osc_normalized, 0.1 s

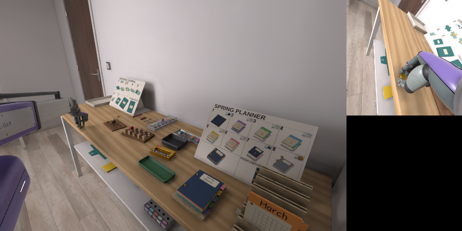R 250 873 21, 0 0 -100, 38 92 0, 11, tips 16 33 121, 24 58 122, 6 61 123, -8 28 67, -17 30 58. Base. Camera 321 -305 517, 46 80 -38, 87 -49 1

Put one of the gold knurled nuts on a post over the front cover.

[0.017, -0.035, 0.048, -0.006, 0.013, 0.028, 1.00, 0.000, 0.000, 0.000, 0.000, 0.000, 0.000, 0.000, 0.000, 0.000, 0.000, 0.000, 0.000, 0.000, 0.000, 0.000, 0.000, 0.000, 0.000]
